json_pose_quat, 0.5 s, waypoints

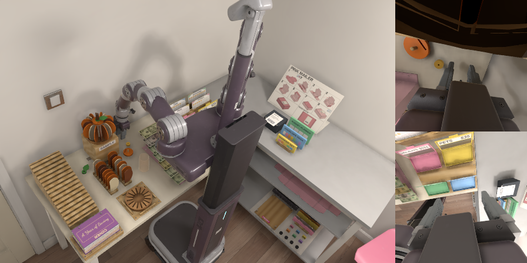R 207 -423 370, 0 1 -100, 1 -100 -1, 94. L 526 141 44, 0 10 -99, 100 1 0, 35. Base. Camera -582 822 1434, 44 -55 -71, -68 -72 13
{"right": {"position": [0.207, -0.423, 0.370], "rotation": [0.003, -1.000, -0.004, 0.000], "gripper": 0.094}, "left": {"position": [0.526, 0.141, 0.044], "rotation": [0.037, -0.703, -0.709, -0.036], "gripper": 0.035}, "base": [0.000, 0.000, 0.000]}

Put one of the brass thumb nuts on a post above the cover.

{"right": {"position": [0.207, -0.423, 0.371], "rotation": [0.003, -1.000, -0.004, -0.001]}, "left": {"position": [0.483, 0.135, 0.049], "rotation": [0.000, -0.701, -0.713, 0.003]}}
